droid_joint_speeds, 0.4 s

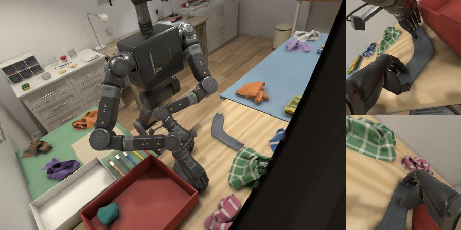R joints 28 46 -51 104 16 -61 57, 480 -245 817, 8 -1 -100, 100 -5 8, 44, tips 15 18 124, 21 76 125, 4 76 125, -13 77 122, -28 78 109. L joints 44 -12 -97 87 5 -106 105, 299 -161 817, 7 2 -100, -98 -17 -7, 43, tips 14 -18 124, 21 -76 125, 4 -76 126, -13 -77 122, -28 -79 109. Torso joints 357. Base. Camera 843 -561 1619, -63 44 -64, 68 72 -17

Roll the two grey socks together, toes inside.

[-0.06, 0.02, 0.01, 0.01, -0.10, 0.09, 0.06, 0.79, 0.002, 0.038, -0.005, 0.000, -0.018, -0.003, 0.000, -0.008, -0.003, 0.000, -0.011, 0.000, 0.000, -0.013, 0.000, -0.12, 0.00, 0.05, -0.03, -0.21, 0.00, -0.09, 0.80, 0.002, -0.039, -0.006, 0.000, 0.019, -0.003, 0.000, 0.007, -0.003, 0.000, 0.013, 0.000, 0.000, 0.012, 0.000, 0.001, -0.001, 0.000, 0.000]
